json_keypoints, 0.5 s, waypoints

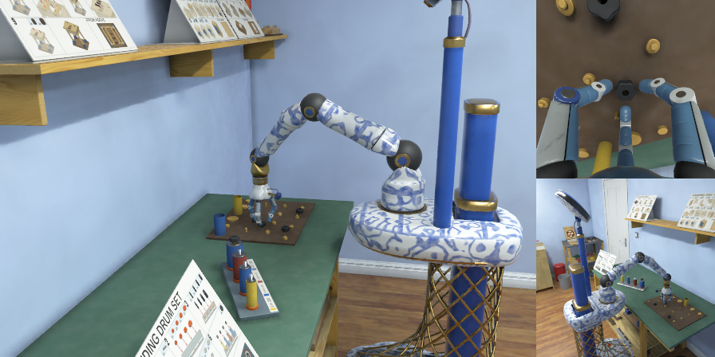R 589 -135 39, 0 0 -100, 83 55 0, 43, tips 0 -29 147, 25 15 147, -26 15 147. Base. Camera 43 1728 772, 26 -93 -28, -97 -26 -3
{"arm": {"points": [588.7, -135.2, 158.8, 562.5, -152.0, 38.7, 615.0, -117.3, 38.9], "thumb": [0.0, -29.0, 146.9], "index": [25.3, 15.0, 146.6], "middle": [-26.0, 14.9, 147.0]}, "base": [0.0, 0.0, 0.000]}

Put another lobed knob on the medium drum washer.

{"arm": {"points": [588.6, -134.9, 146.6, 570.1, -146.8, 26.5, 607.9, -121.9, 26.7], "thumb": [0.0, -19.1, 147.0], "index": [18.6, 10.4, 146.6], "middle": [-17.9, 10.0, 147.0]}}
